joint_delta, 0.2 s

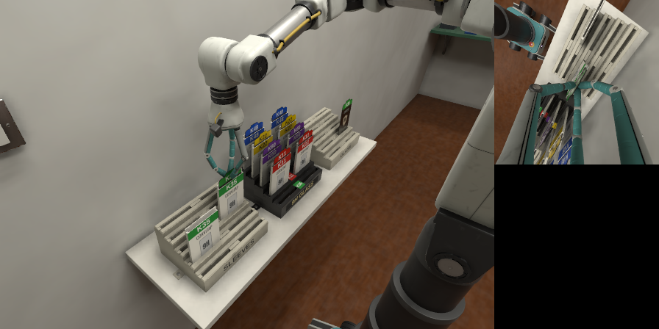R joints 91 22 -109 110 87 -72 89, 487 16 213, -4 1 -100, 100 -1 -4, 5, tips 0 -9 200, 7 6 199, -6 6 199. Torso joints 471. Base. Camera 65 448 698, 51 -61 -60, -76 -65 0

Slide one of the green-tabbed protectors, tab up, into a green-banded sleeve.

R500500500500500500500515t500492500i508503501m492503500
